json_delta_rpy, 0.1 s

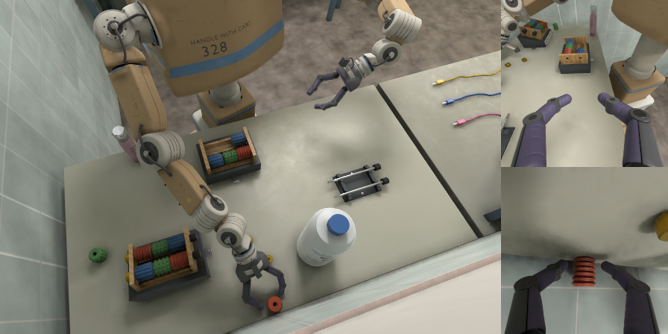R 706 -274 20, 76 1 -65, -1 100 0, 51, tips 0 -34 146, 0 34 147. L 309 168 160, -21 -81 -54, -97 25 0, 40, tips 0 29 146, 0 -28 147. Base. Camera 702 -334 882, -37 24 -90, 55 84 0

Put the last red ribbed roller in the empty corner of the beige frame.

{"right": {"position": {"x": 5.0, "y": -1.1, "z": 2.3}, "rotation": {"roll": -0.1, "pitch": -0.4, "yaw": -0.2}, "grip": 0.40}}
